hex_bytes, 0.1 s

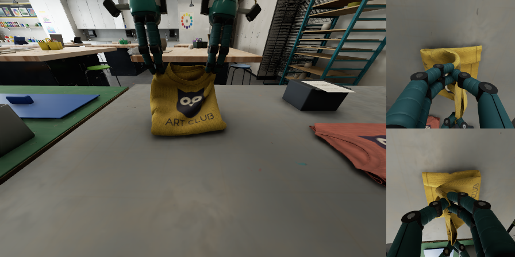R 51 61 367, -10 99 -9, 8 -8 -99, 0, tips 0 -11 144, 12 2 146, -12 1 146. L -90 59 352, 6 99 -10, 2 9 100, 0, tips 0 9 145, 12 -2 146, -12 0 147. Base. Head 0 35. Camera 197, 0 57 82, 100 0 0

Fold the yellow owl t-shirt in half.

80B7878738267F0810FFF80080080080080080080080080081588286F7ED808805FFF800800800800800800800800800800800800800800
